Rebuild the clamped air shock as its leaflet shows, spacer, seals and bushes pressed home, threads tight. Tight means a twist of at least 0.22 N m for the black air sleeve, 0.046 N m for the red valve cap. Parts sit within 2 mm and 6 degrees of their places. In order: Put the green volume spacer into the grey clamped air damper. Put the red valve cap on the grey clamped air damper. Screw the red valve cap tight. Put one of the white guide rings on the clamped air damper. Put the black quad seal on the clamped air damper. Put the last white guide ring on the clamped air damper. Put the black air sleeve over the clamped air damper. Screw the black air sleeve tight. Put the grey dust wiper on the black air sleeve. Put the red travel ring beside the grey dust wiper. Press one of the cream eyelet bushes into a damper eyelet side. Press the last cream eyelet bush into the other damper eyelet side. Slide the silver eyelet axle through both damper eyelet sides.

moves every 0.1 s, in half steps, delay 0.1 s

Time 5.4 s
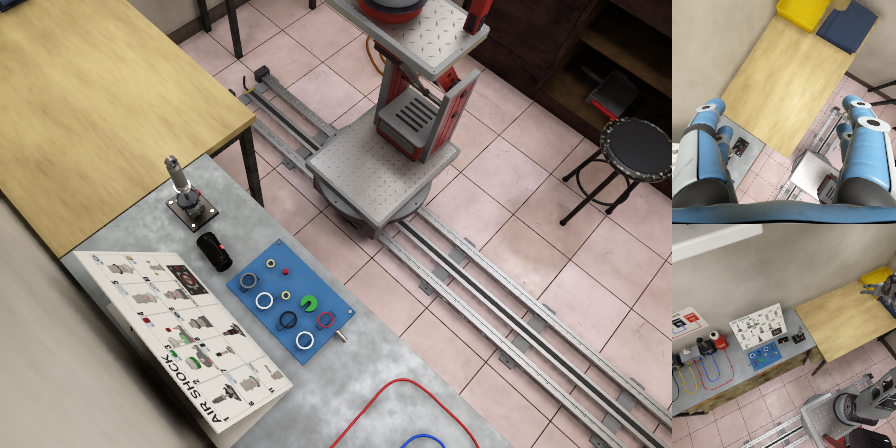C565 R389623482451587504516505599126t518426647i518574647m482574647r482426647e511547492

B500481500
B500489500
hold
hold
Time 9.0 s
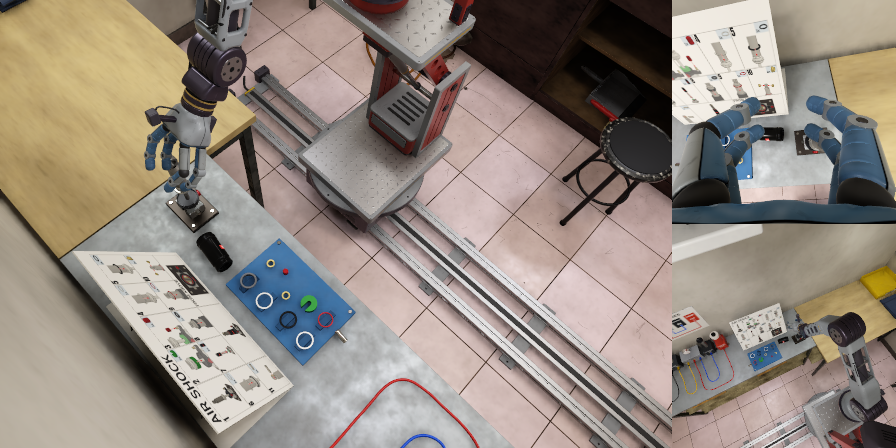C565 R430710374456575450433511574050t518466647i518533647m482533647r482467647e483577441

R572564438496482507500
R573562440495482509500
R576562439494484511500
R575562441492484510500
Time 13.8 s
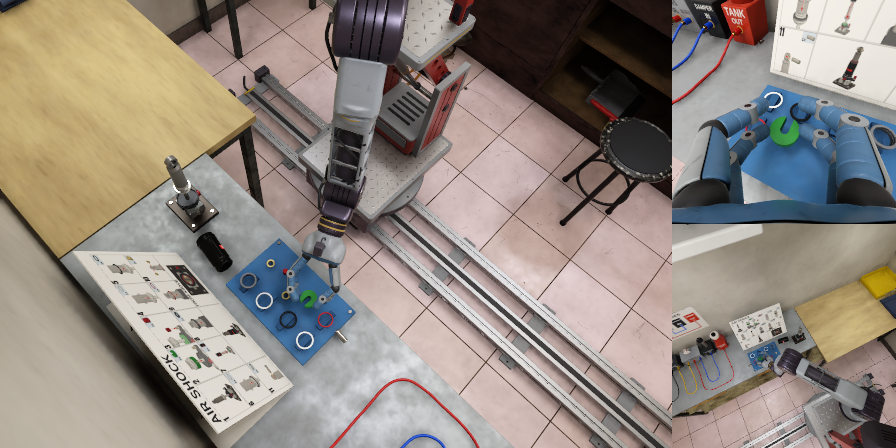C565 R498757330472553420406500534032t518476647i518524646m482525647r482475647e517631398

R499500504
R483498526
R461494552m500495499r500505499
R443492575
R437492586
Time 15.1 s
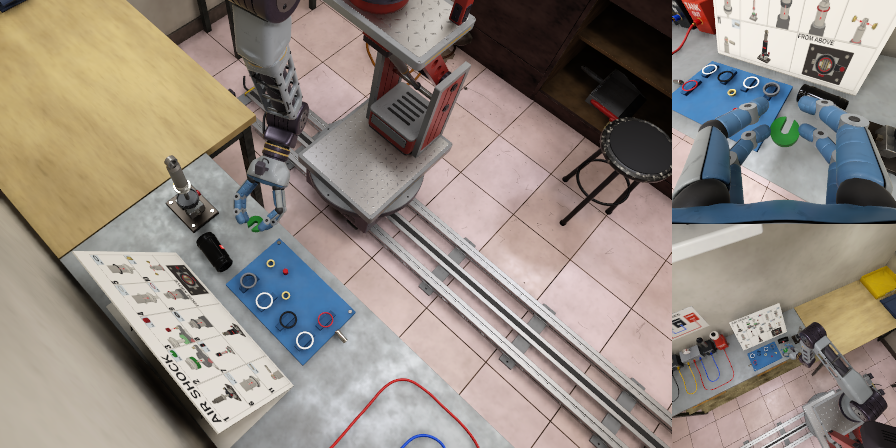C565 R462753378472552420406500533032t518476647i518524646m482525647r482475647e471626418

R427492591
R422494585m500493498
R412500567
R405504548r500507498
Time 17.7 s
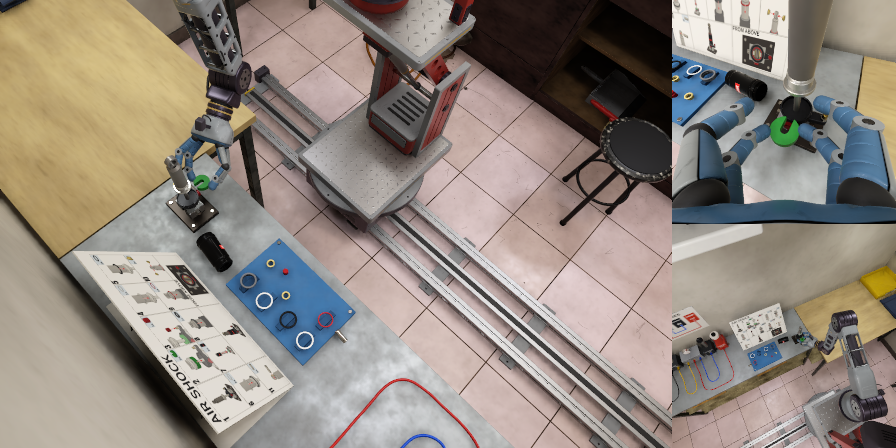C565 R432752399472553420406500533065t518459647i518541647m482525647r482475647e445625448

R481500476
R478502478
R482502479
R483500482
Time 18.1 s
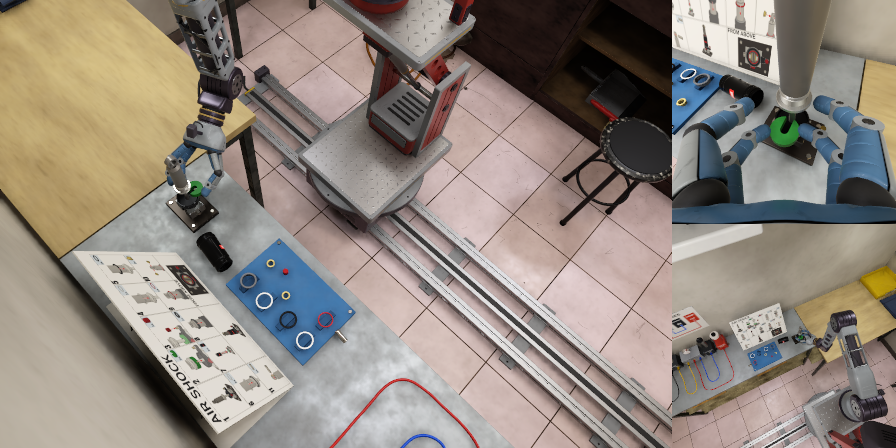C565 R428753394473553420405500532065t518459647i518541647m482525647r482475647e446624446

R486500485
R484500486
R487500487
R491500490
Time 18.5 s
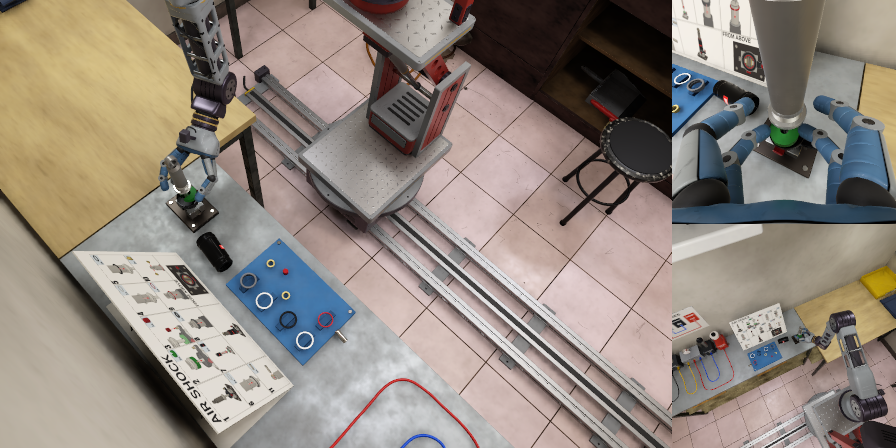C565 R424753391473553420405500532065t518459647i518541647m482525647r482475647e446625445

R495504496
R498508499
hold
hold
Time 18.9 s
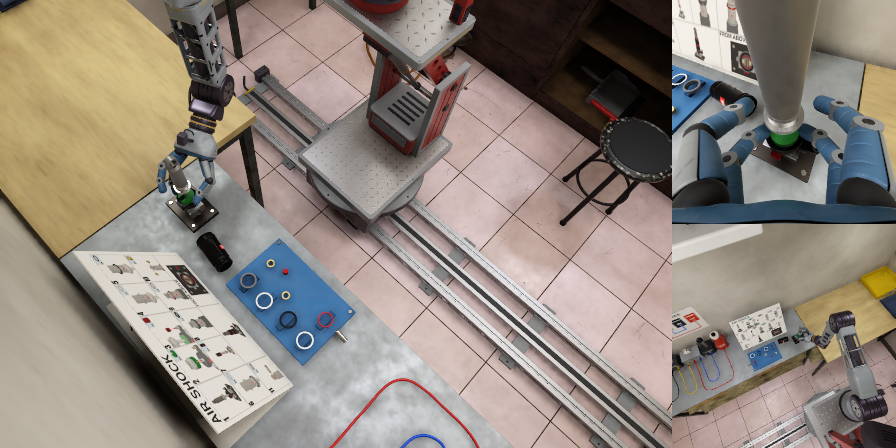C565 R424754390473553420405500532065t518459647i518541647m482525647r482475647e446626445

hold
Rt500504500i500497500m500499500r500501500
Rt500507500i500493500
Rt500510500i500490500
Rt500505500i500495500
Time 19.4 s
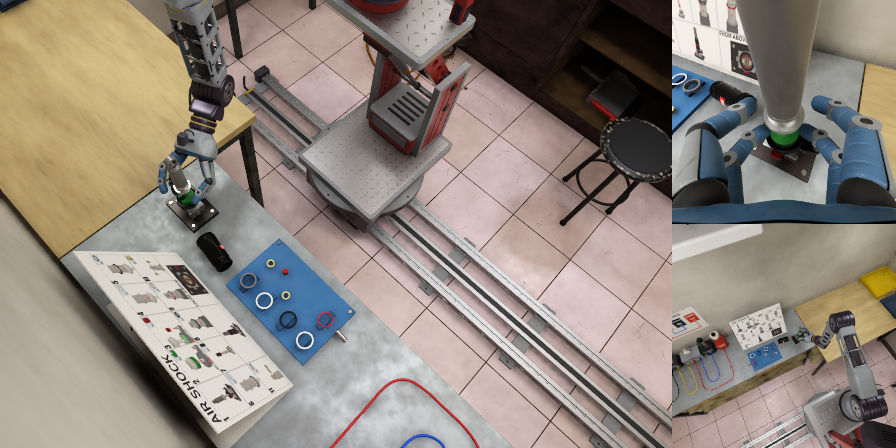C565 R424754390473553420405500532056t518464647i518537647m482525647r482475647e446626445

Rt500505500i500495500
Ri500496500m500504500r500496500
Rt500502500m500505499r500495499
Rm500505499r500495499
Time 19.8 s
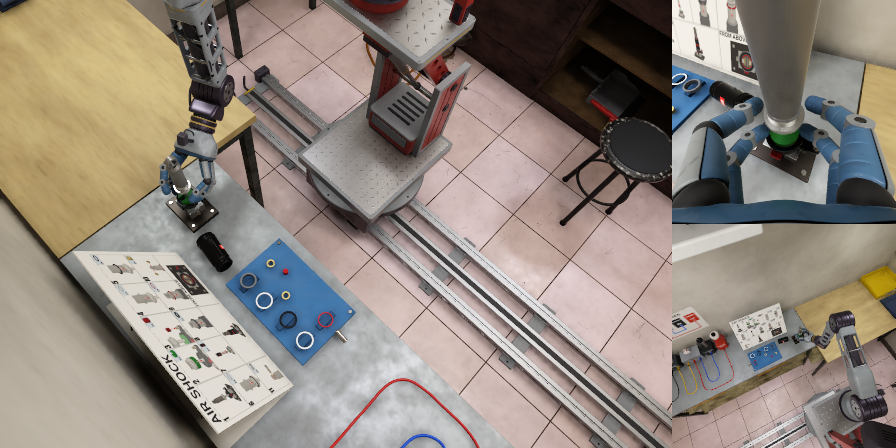C565 R424754390473553420405500532043t518470647i518530647m482528647r482472647e446626445

Rm500502500r500498500
hold
hold
R500494500
R500488500
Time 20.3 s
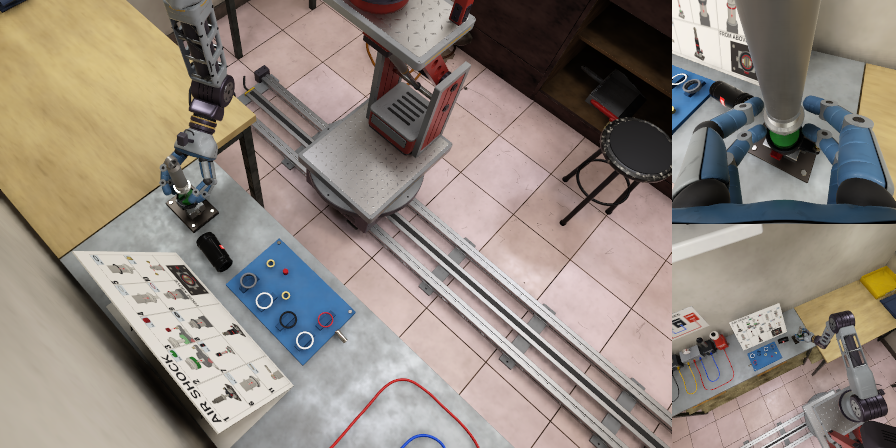C565 R424753390473553420405500532043t518470647i518529647m482530647r482470647e446625445

R500486500
R500490500
hold
hold
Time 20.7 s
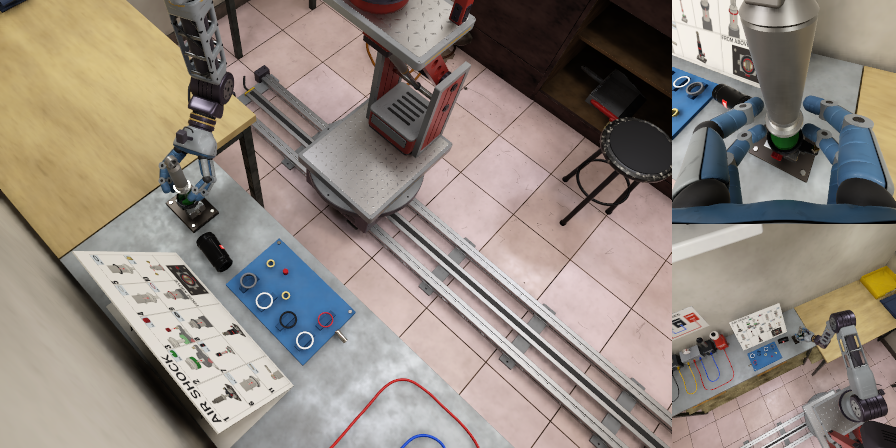C565 R424751390473553420405500532043t518470647i518529647m482530647r482470647e447623445

hold
Rm500489500r500511500
hold
Rm500489500r500511500
Rm500493500r500507500
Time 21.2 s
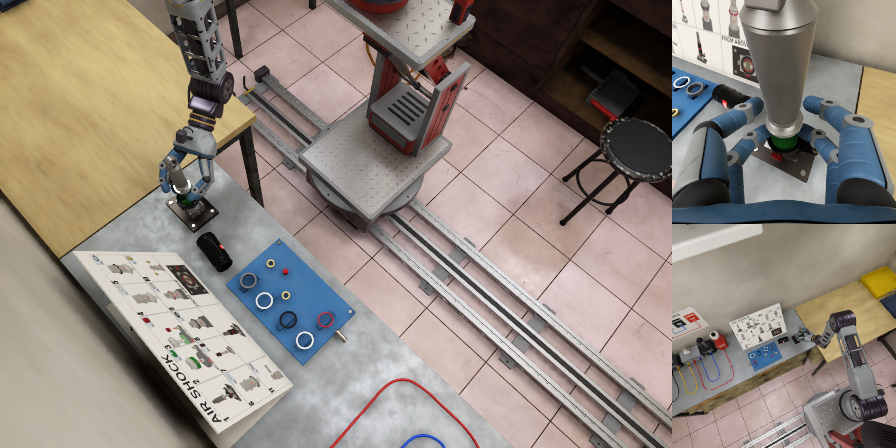C565 R424751390473553420405500532043t518470647i518529647m482521647r482479647e447623445

hold
hold
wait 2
R500498500
hold
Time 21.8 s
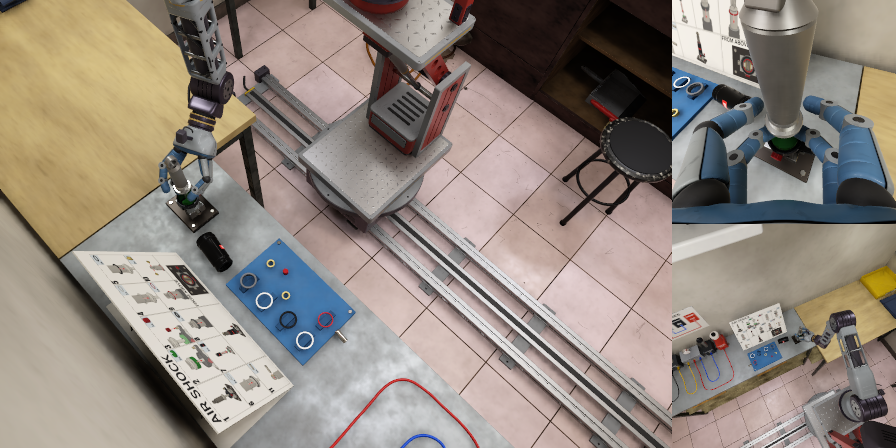C565 R424751390473553420405500532043t518470647i518529647m482516647r482484647e447623445

hold
hold
R500506500
R500510500
R500512500
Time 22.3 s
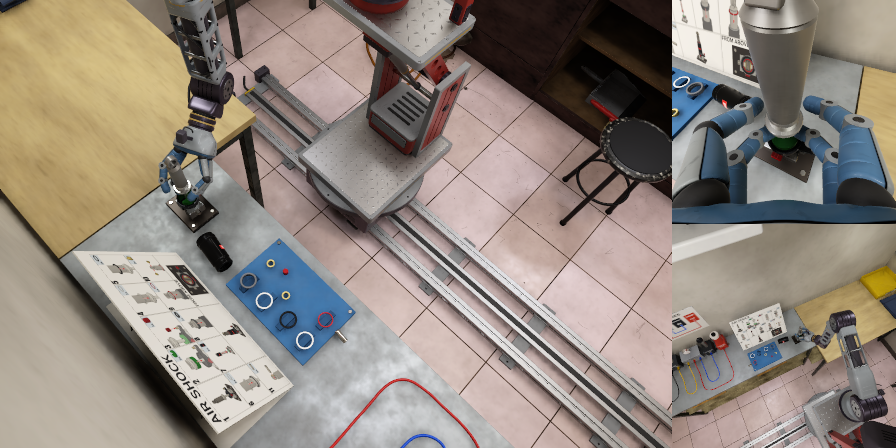C565 R424752390473553420405500532043t518470647i518529647m482516647r482484647e447623445

R500512500
R500516500m500501499r500500499
R502518501
Rr500501499
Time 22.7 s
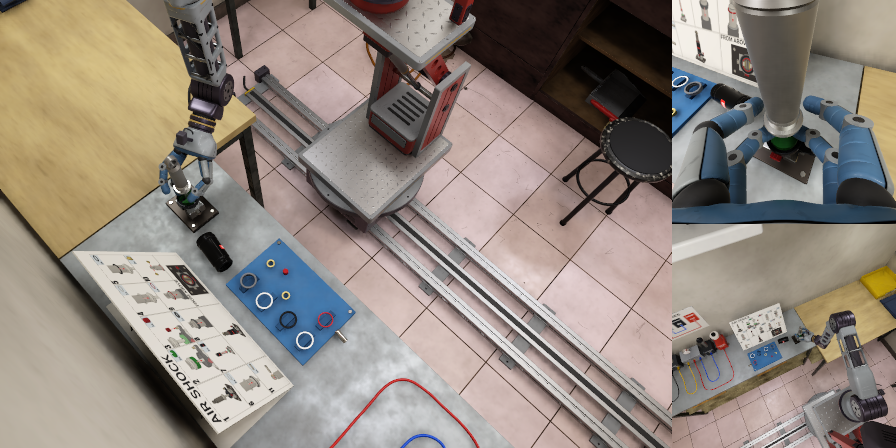C565 R423752390473553419405500532043t518470647i518529647m482516646r482483646e446625445

Rm500502501
R502508501r500502501
R502500501m500503503
R502494501
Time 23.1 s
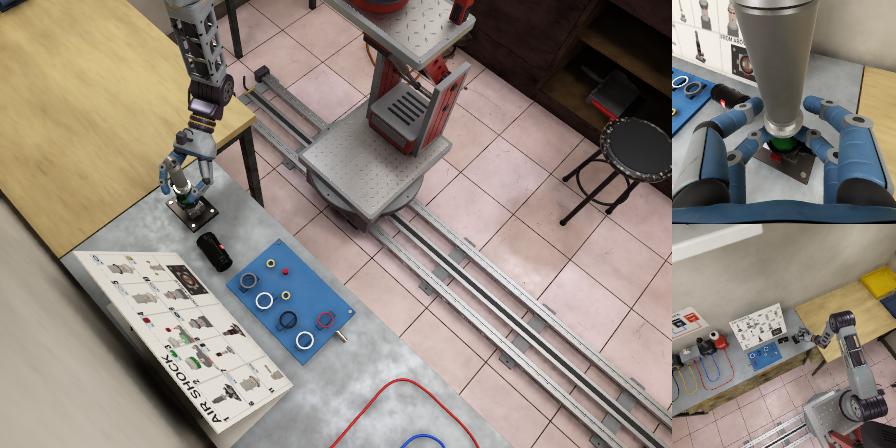C565 R424752390473553420405500532043t518470647i518529647m482516646r482484646e446625445

R502490501m500500501r500500501
Rm500498499r500499500
R500496500
hold
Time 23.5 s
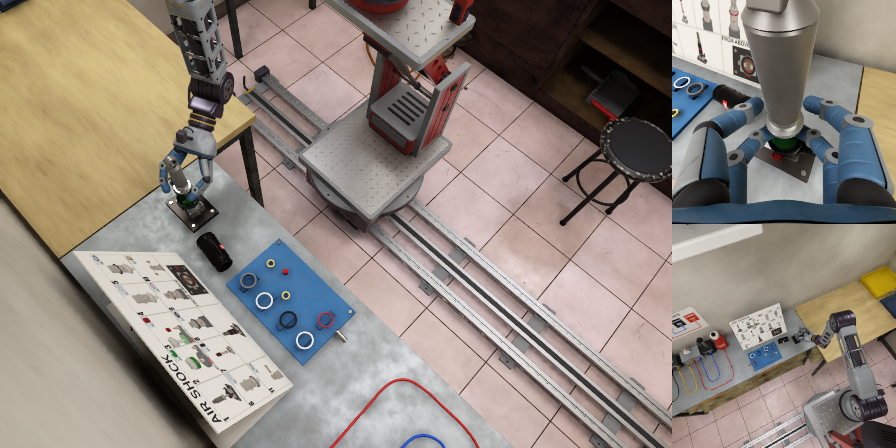C565 R424751390473553420405500532043t518470647i518529647m482516647r482484647e447623445

hold
R507500523
R515498548
R520498564
R522498560
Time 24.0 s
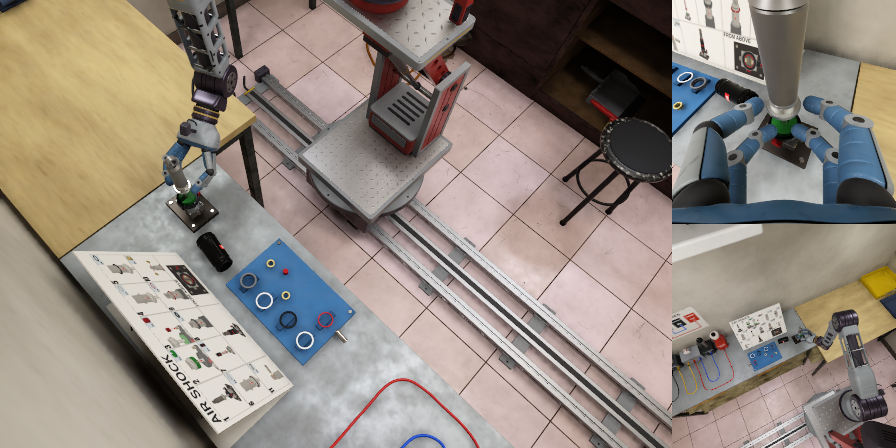C565 R426751398473553420405500532043t518470647i518529647m482516647r482484647e444622450

R514498539
R506498515
hold
R500502500
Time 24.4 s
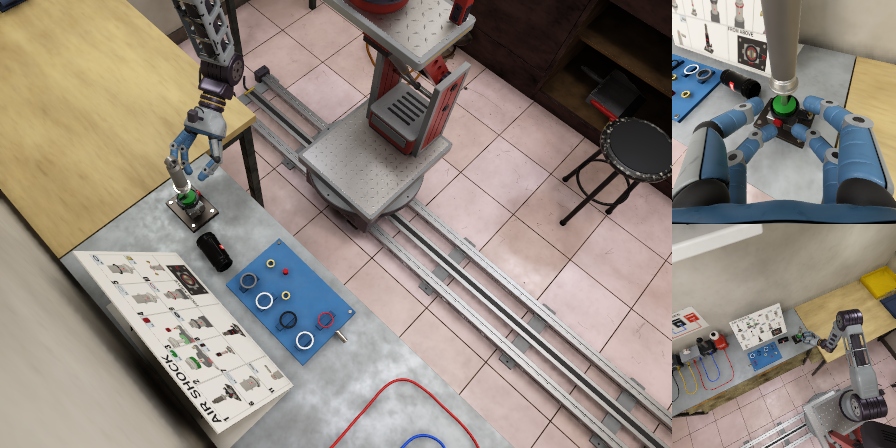C565 R428750403473553420405500532043t518470647i518529647m482516647r482484647e443622453

hold
hold
R530498493500508500500t500504500i500496500m500505500r500495500
R561496487500516500500t500506500i500494500
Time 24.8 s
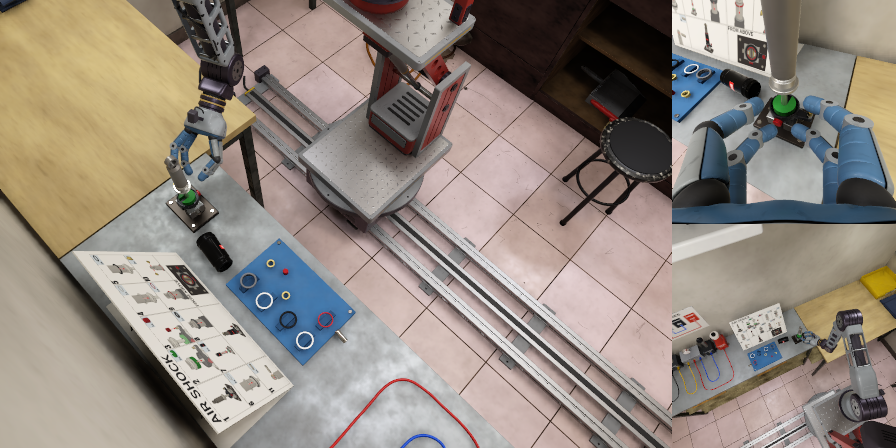C565 R428750403473553420405500533043t518471647i518529647m482516647r482483647e442622453

R589496475500524500500t500506500i500494500r500496500
R595498465500528500500t500503500i500497500m500501500r500499500
R593504445500528500500t500504499i500493498m500494498r500507498
R583512431500528500500t500502500i500497500m500500499r500499500
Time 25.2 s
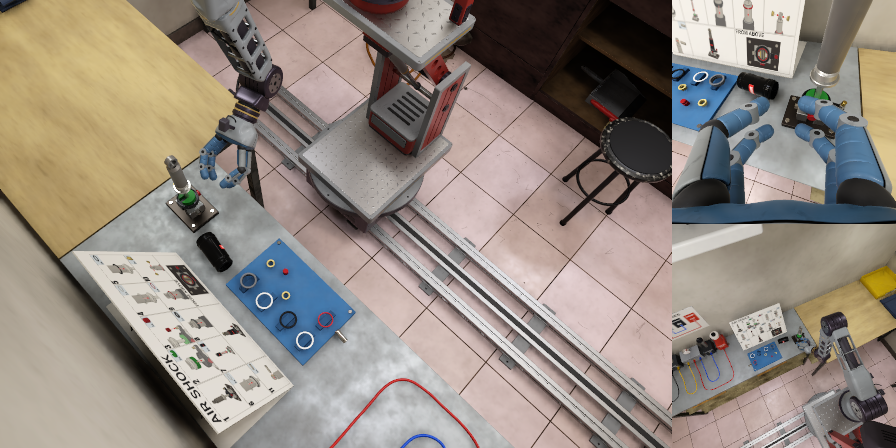C565 R448750396458554427413500550029t518477647i518523647m482520647r482480646e460624429

R577516418499528502500m500501500r500499500
R572518413499528502500
R568520411500526500500
R568520411500526500500
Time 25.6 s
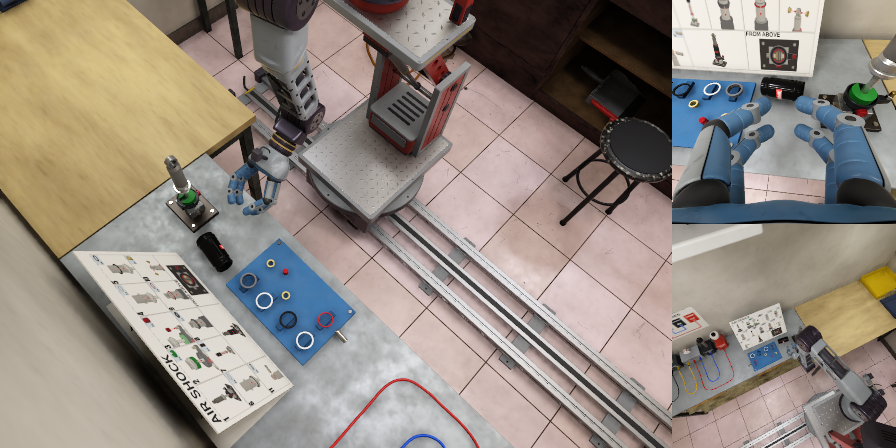C565 R461753381446553435423500564026t518479647i518521647m482520646r482480646e483626411

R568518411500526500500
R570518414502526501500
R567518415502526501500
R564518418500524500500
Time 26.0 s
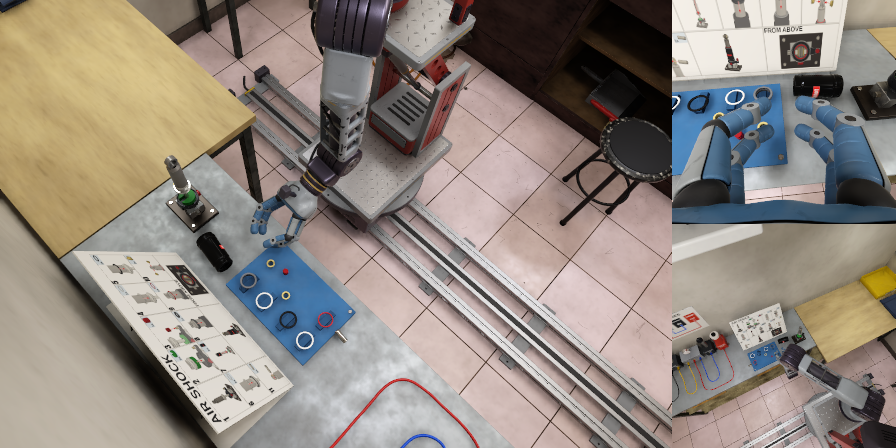C565 R474757364435553446436500577026t518479647i518521647m482520646r482480646e511629399

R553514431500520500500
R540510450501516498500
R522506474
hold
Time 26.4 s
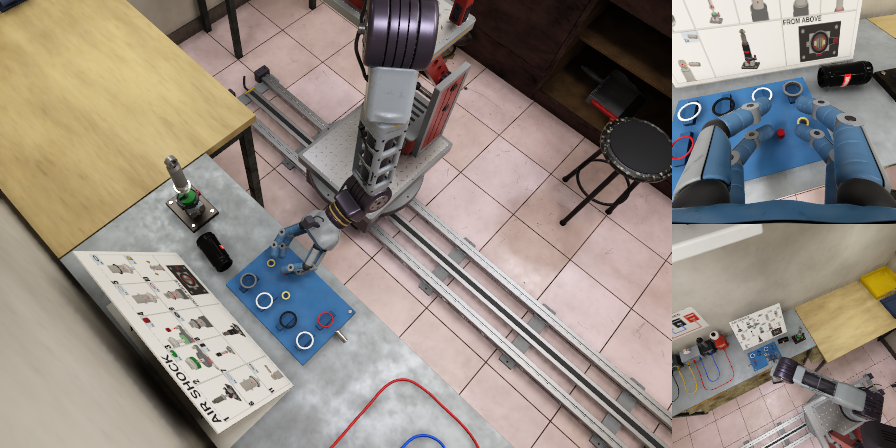C565 R485760351428553455447500585026t518479647i518521647m482520646r482480646e528633396

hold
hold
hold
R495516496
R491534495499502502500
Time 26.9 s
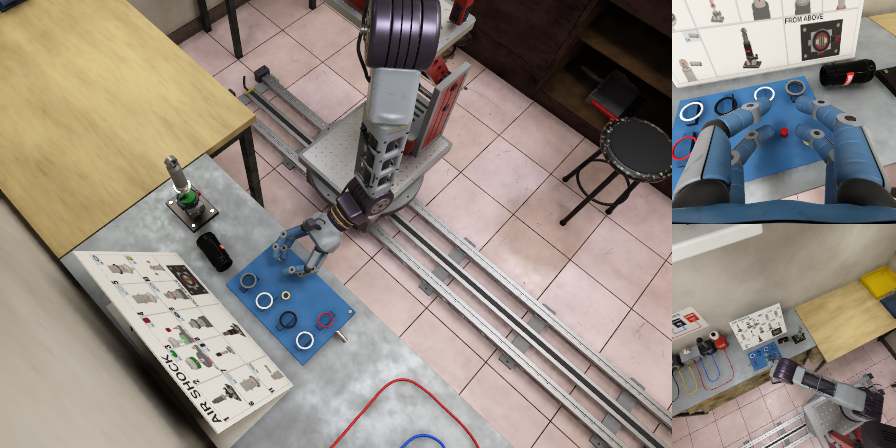C565 R485760351429554455447500585026t518479647i518521647m482520646r482480646e529633396

R491540495
R493530496
R496516499
R498506499
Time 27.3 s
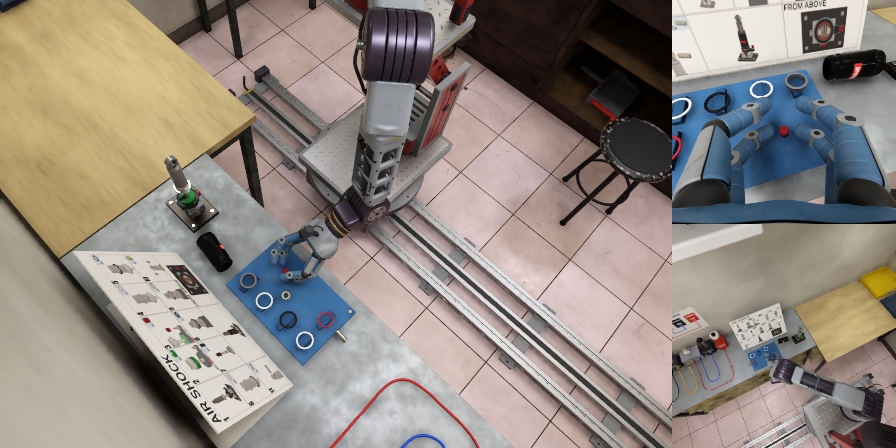C565 R483767350428553456448500585026t518479647i518521647m482520646r482480646e528640396

hold
hold
hold
Rm500502501
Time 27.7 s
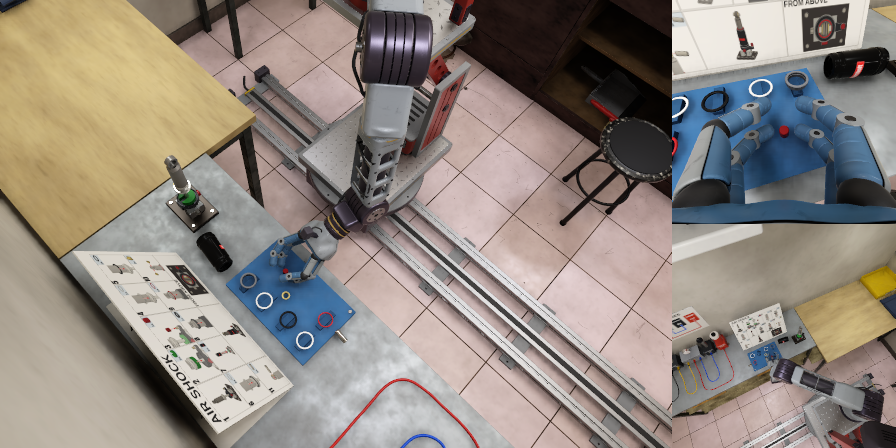C565 R483767350428553456447500585026t518479647i518521647m482520646r482480646e528641396

hold
hold
R500500500t500503500i500497500m500498500r500501500
Rt500506500i500494500m500495500r500504500
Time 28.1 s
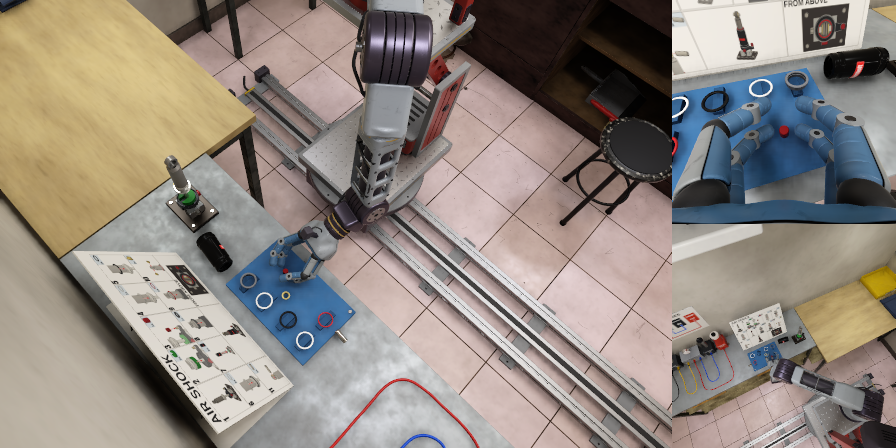C565 R483767350428553456447500585026t518479647i518521647m482521647r482480646e528641396

Rm500495500
Rt500506500i500494500m500494500r500504501
Rm500495500r500504501
Rr500505500
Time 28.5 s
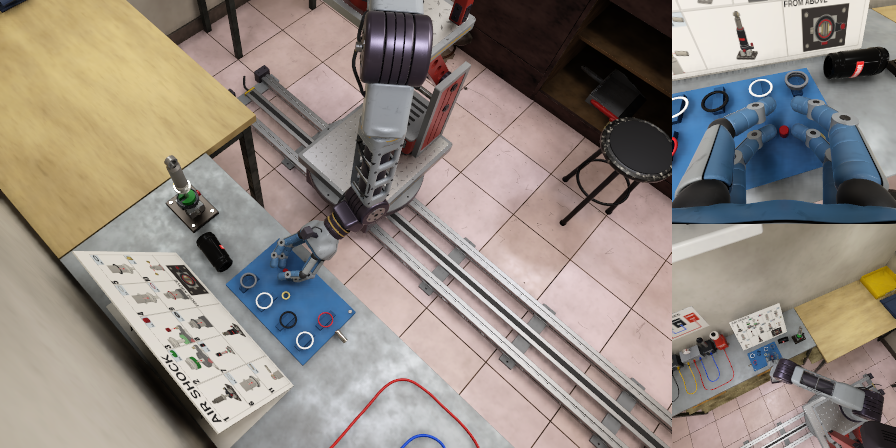C565 R483767350428553456447500585014t518485647i518515647m482515647r482483647e528641396

Rt500506498i500492497m500492497r500508497
Rt500501500i500499500m500499500r500502500
R500496500r500502500
R500482500i500503501
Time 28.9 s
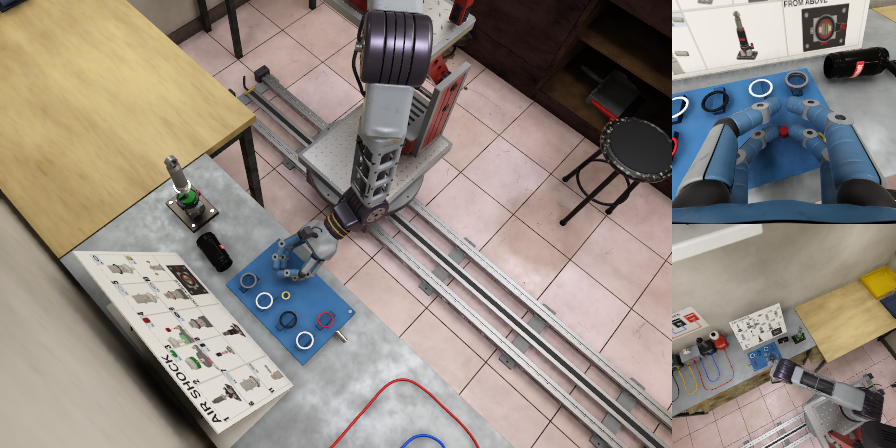C565 R483767350428553456447500585003t518490646i518509646m482512647r482487647e528641396

R500466500
R500454500m500499499
R500452500m500498499r500503499
R500468500
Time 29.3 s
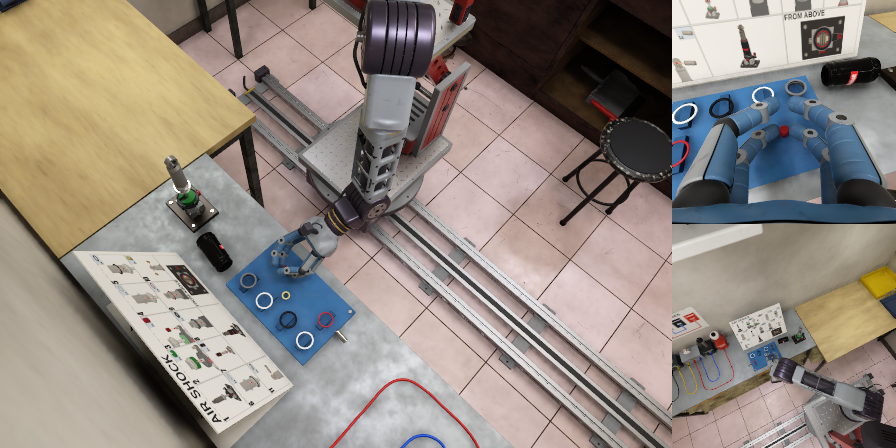C565 R483760350428553455447500585007t518489647i518512647m482513647r482487647e528633397

hold
hold
R494498513502492501500
R487496527504484501500m500497499r500503498
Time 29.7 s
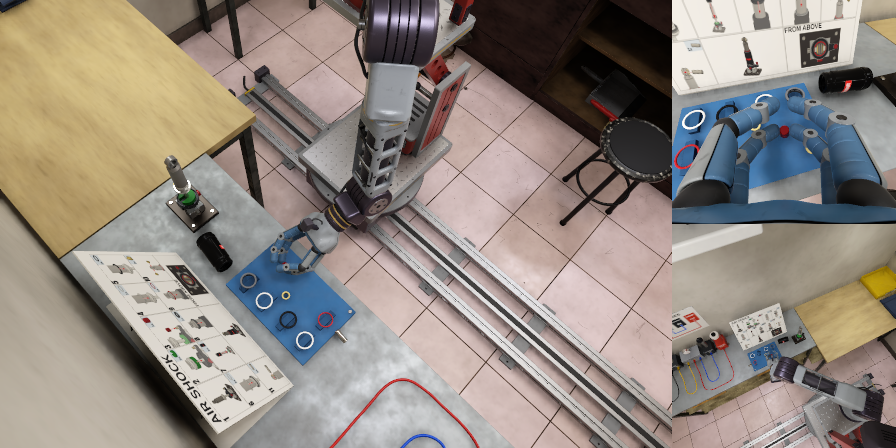C565 R483757350428553456447500585007t518489647i518512647m482513647r482487647e528631397

R478494539508478501500
R476494545510474497500
R470492551508472494500r500503499
R469492555507472492500m500496499
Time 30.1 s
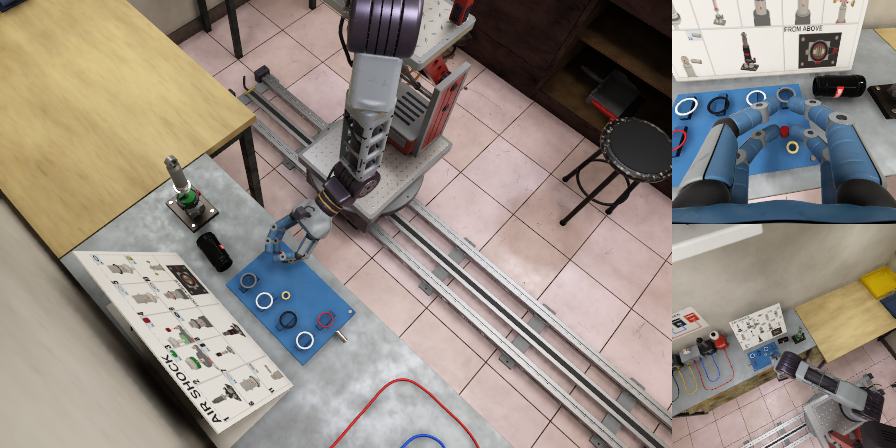C565 R479756358437556447434496575007t518489647i518512647m482513647r482488646e517626399

R470492557503474491500m500496498
R470492557502478488500
R469492555499480485500
R469492555498480482500
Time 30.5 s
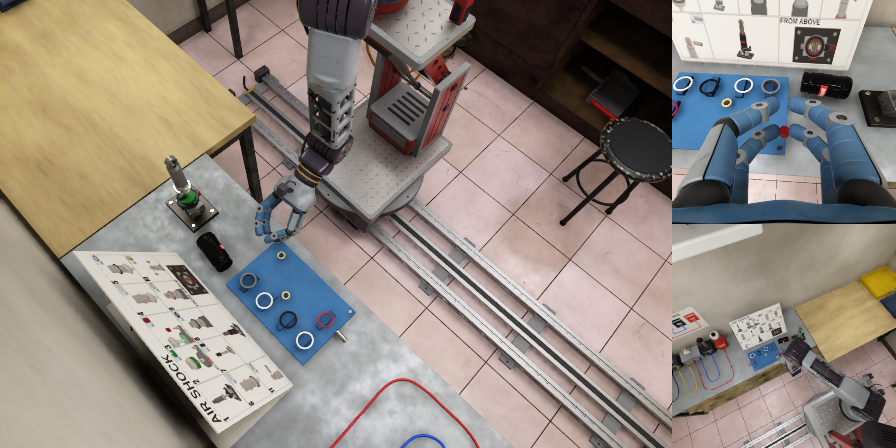C565 R474755368449561439423498563007t518488647i518512647m482512646r482487646e504622403

R470492557496482482500r500504499
R470490555494484481500m500496499
R469492555490486480500
R469494555488486479500
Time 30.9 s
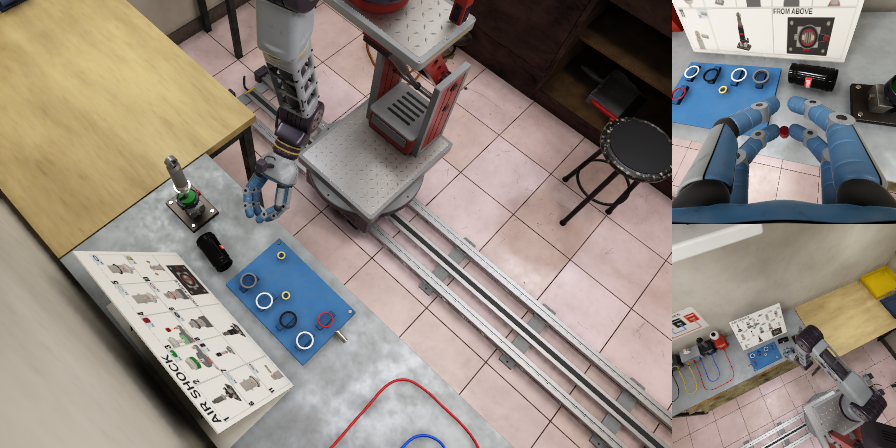C565 R468753379465565432416510553007t518488647i518512647m482512646r482487647e484618413

R468494557487488481500
R470494557486488480500
R468494557484488480500
R468494557483488482500
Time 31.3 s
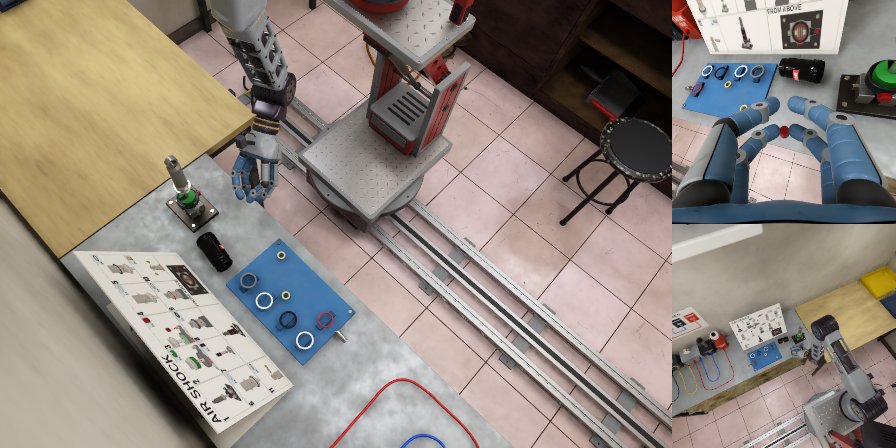C565 R461751392482562423414529543007t518488647i518512647m482512647r482487647e458620432

R469494555481488483500r500505499
R469494555480488485500m500495499
R469494555479486487500
R465494552478484490500
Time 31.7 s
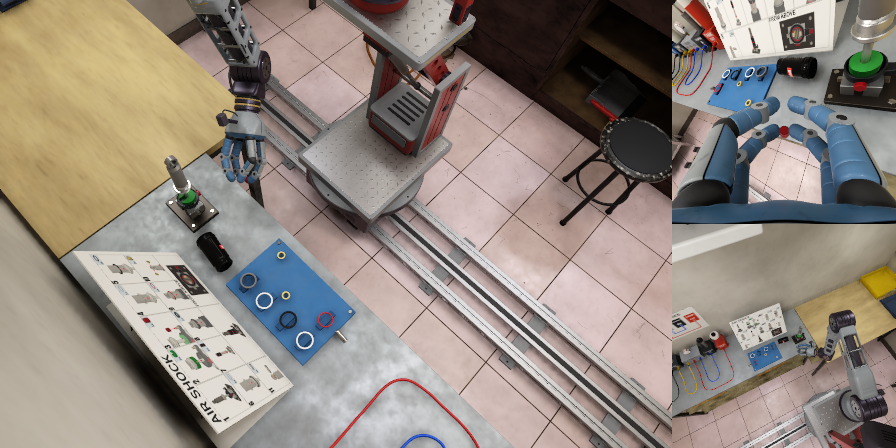C565 R455750403496552415416544531007t518488647i518512647m482513647r482488647e442624452

R459496545479480495500
R452498536477476500500
R442498522478468509500r500505498
R438502508480462516500m500495498
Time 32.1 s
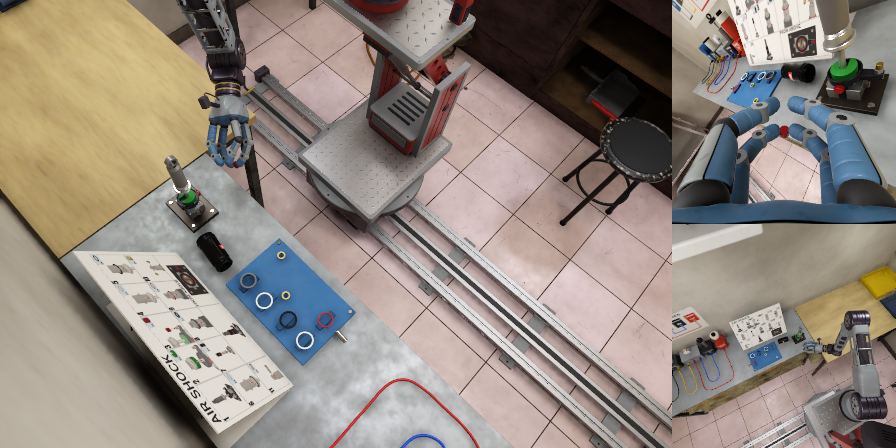C565 R448748411508539408414549514007t518488647i518512647m482512647r482488647e435629466

R437502493483454524500
R438502483486448529500
R438502477491444533500
R441502476497444535500
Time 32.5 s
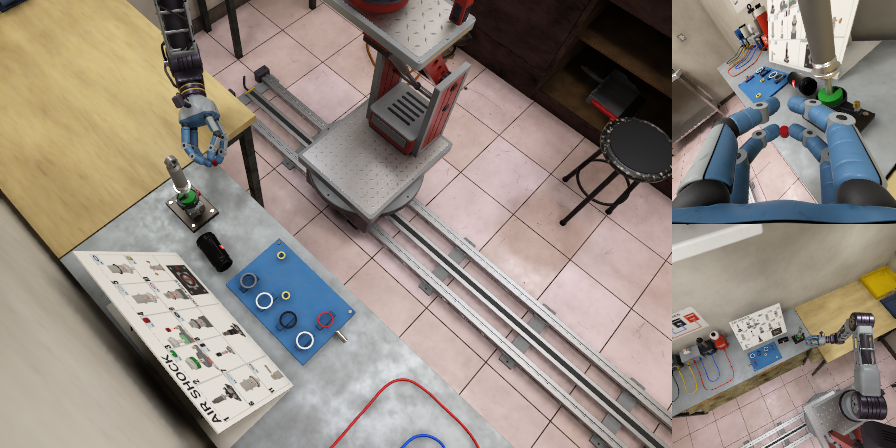C565 R435748410532530410409535479007t518488647i518512647m482512647r482488647e432636472

R441500476500444538500
R441500476504444537500r500505498
R441500474507452536500m500495497r500505497
R447500476506464532500
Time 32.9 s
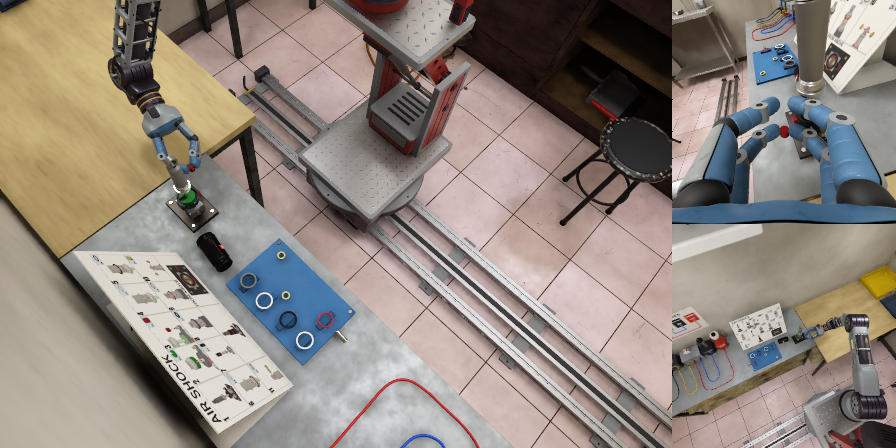C565 R422749405559543432421510439007t518488647i518512647m482512647r482488647e433642465

R456500481503480522500
R467500485500492513500
R482500492500498506500m500494498
hold
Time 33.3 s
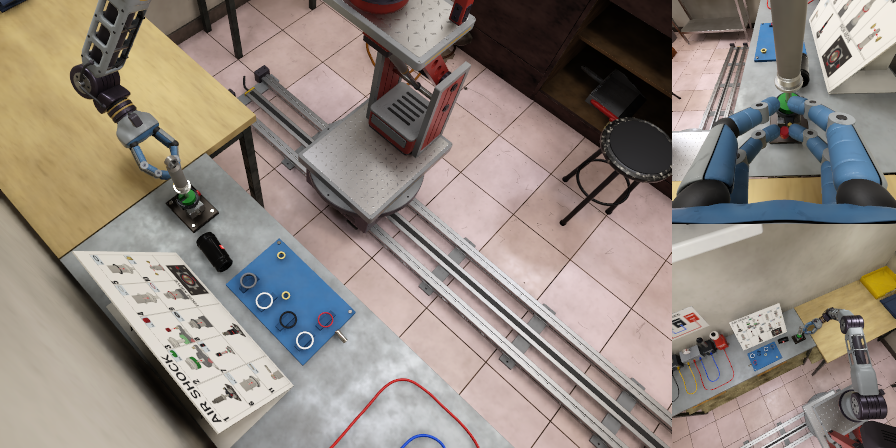C565 R414749402561552440429501429007t518488647i518512647m482512646r482488646e434645463

Rm500494499
hold
Rr500505499
hold
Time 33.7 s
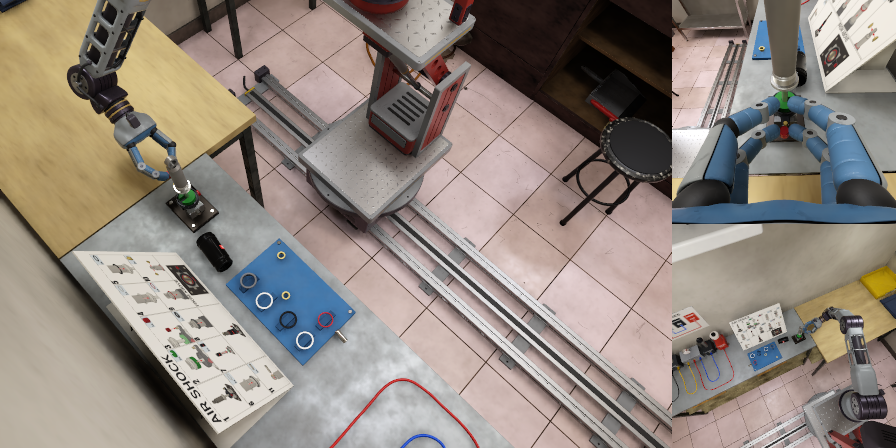C565 R414749401560553440430500429007t518488647i518512647m482512647r482488646e434645463

hold
hold
R507500492r500506498
R514500484
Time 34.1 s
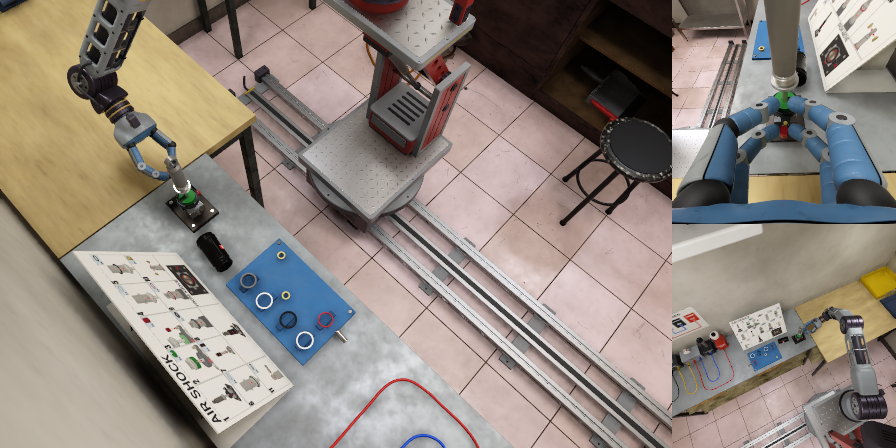C565 R414749401560553440430500429007t518488647i518512647m482512647r482487647e434645463

R517504481
R514510484
R508516490
R501518496
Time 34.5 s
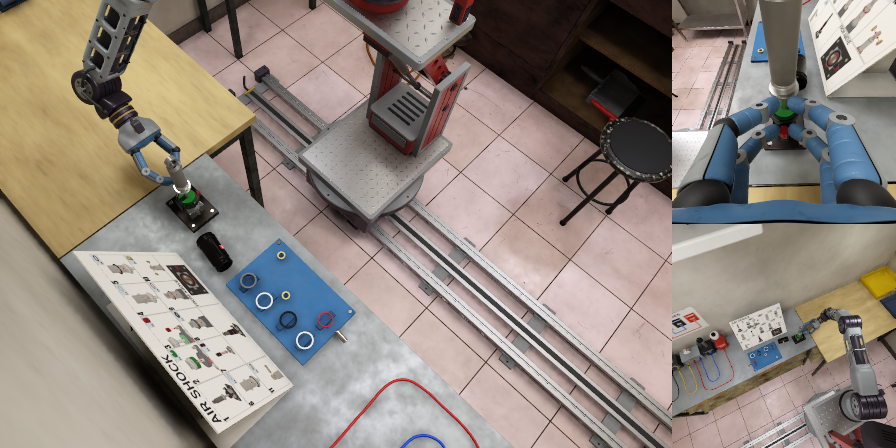C565 R417750398560553440430500429008t518488647i518512647m482512647r482487647e435645460

R500514500r500507498
hold
hold
R500500500498514499500m500495497
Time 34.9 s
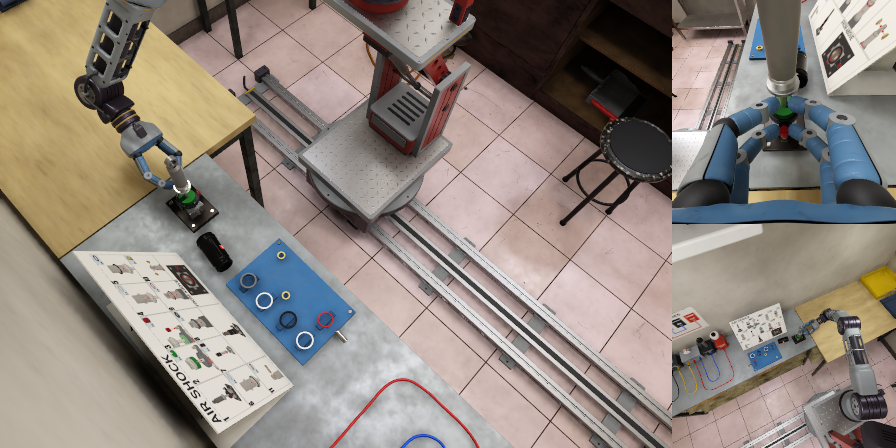C565 R417753398560553440430500429008t518488647i518512647m482512647r482488647e435647460

R502500501498526499500
R502500501500532500500
R502500501500532500500
R500500500500532500500
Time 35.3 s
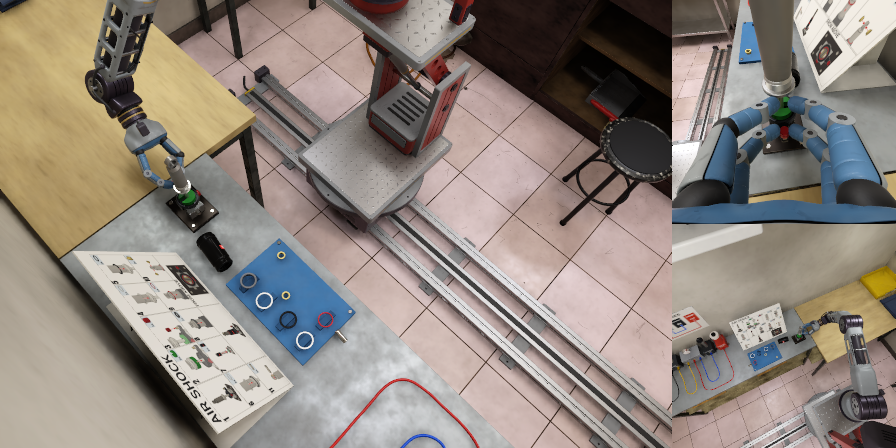C565 R417753397551553432420500440008t518488647i518512647m482512646r482488647e435642462

R500500500500530500500
R500500500500520500500m500494498
Rr500506497
Rt501501499
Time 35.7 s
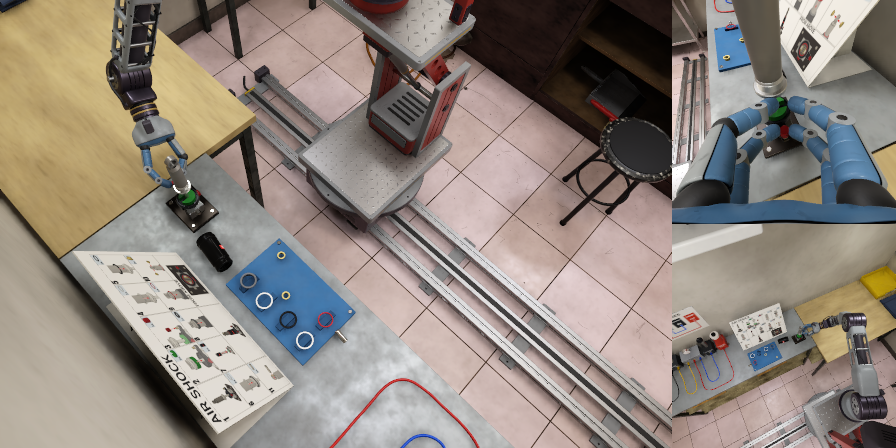C565 R417753398536553423409500458009t518487647i518512647m482513646r482488647e435636463

hold
Rt500499499i500501500m500501500r500498500
Rt500495500i500505500m500506501r500494501
Rt500490500i500508500m500510500r500489500
Rt501486500i500511500m500512500r500487500
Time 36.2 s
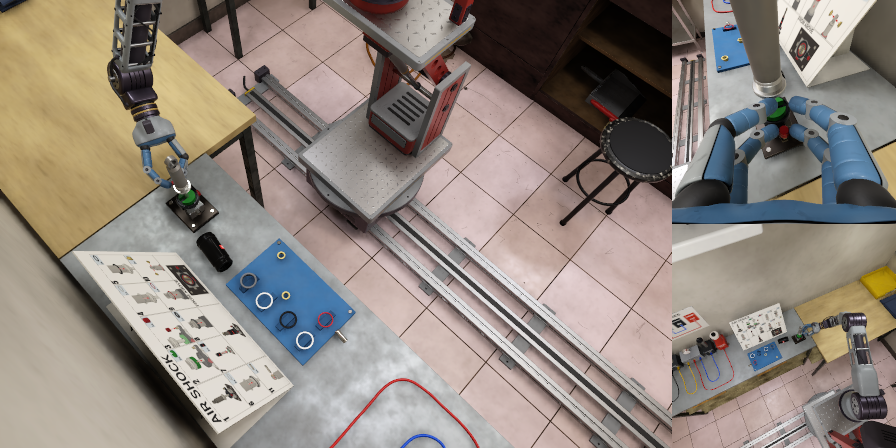C565 R416753397536553423409500458014t518485646i518515647m482515647r482485647e435636463

Rt501483500i500512500m500511500r500489500
Rt501482499i500512500m500511500r500490500
Rt500485499i500512500m500511500r500490500
Rt500493500i500512500m500511500r500489500
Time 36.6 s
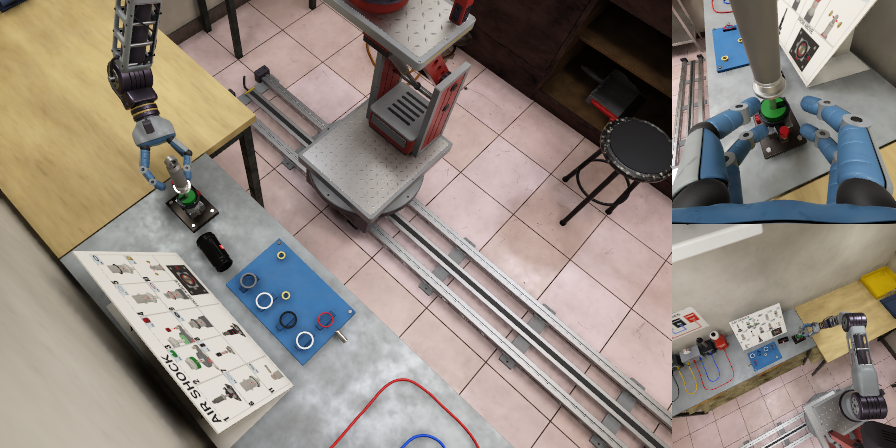C565 R416753397536553423409500458048t519464646i518528647m482529647r482471647e435636463

Rt500496501i500512500m500511500r500489500
Rt500495501i500512500m500511500r500488500
R504500501498502499500t500492501i500512500m500512500r500488500
R512502502488512498500t500490500i500512500m500512500r500488500
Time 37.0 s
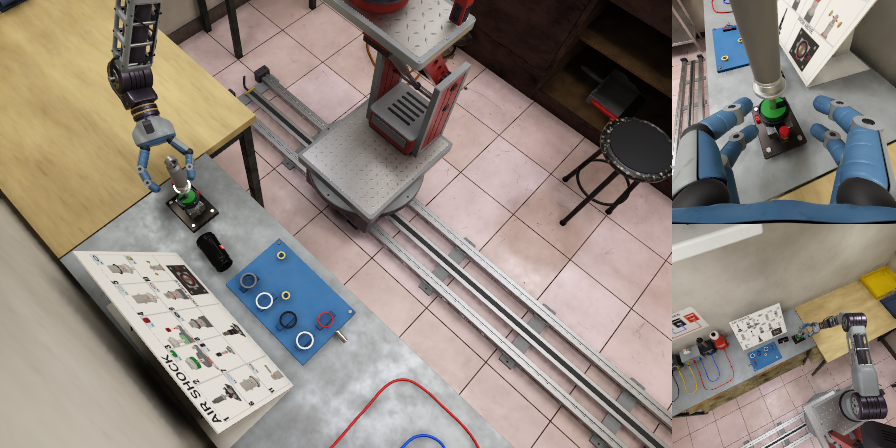C565 R416753397536553423409500458070t519456647i518543647m482542647r482458647e435636463

R523506501477522494500t500489500i500511500m500512500r500489500
R532510505467530491500t500489500i500511500m500512500r500489500
R535512502462534489500t500489500i500511500m500512500r500489500
R535512495462536489500t500489500i500512500m500511500r500488500
